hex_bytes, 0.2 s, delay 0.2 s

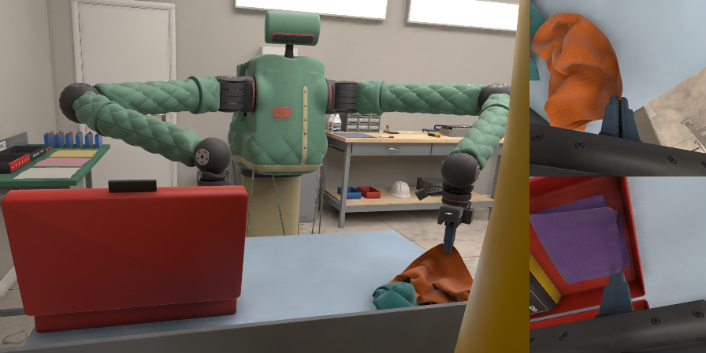R -109 373 886, 4 99 -14, 98 -1 21, 0. L 500 397 975, 0 100 0, 61 0 79, 2. Base. Camera 504, 1 22 97, 100 -4 0

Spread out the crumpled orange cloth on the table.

800800800800800800FFF8427BD6588077F9788FF8800800800
